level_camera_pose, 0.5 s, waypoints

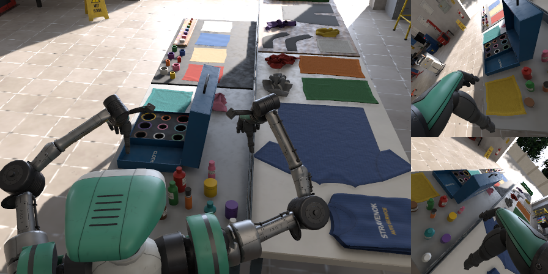R 138 788 1087, 0 100 0, -24 0 97, 96, tips 15 -12 123, 24 105 124, 6 106 125, -10 39 71, -22 39 63. L -274 801 1099, 0 100 0, 24 0 -97, 96, tips 15 12 123, 21 -106 124, 4 -106 125, -13 -107 122, -28 -104 102. Base. Camera 2002, 0 58 81, 100 0 0
R535697522500600500476500597096t500500500i500500500m500500500r500500500l500500500 L432700525500600500524500403096t500500500i500500500m500500500r500500500l500500500 B500500500

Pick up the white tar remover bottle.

R534701519500600500476500597075t500515501i500483501m500484500r500501495l501500496
